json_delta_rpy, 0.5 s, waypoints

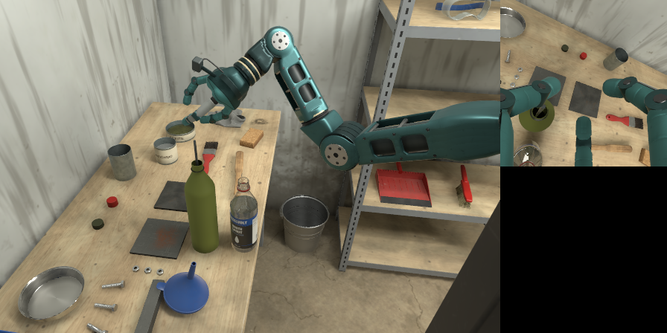R 265 605 419, 9 75 -66, 99 -12 0, 50, tips 0 -36 153, 28 16 153, -28 16 153. Camera -454 365 820, 79 12 -60, 15 -99 0

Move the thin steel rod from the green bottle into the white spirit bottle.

{"arm": {"position": {"x": -45.3, "y": -58.1, "z": -43.5}, "rotation": {"roll": 31.3, "pitch": -4.6, "yaw": -4.5}, "grip": 0.30, "thumb": {"thumb_x": 0.0, "thumb_y": 5.3, "thumb_z": -0.3}, "index": {"index_x": -0.6, "index_y": -1.1, "index_z": -0.8}, "middle": {"middle_x": 0.6, "middle_y": -0.1, "middle_z": -0.8}}}
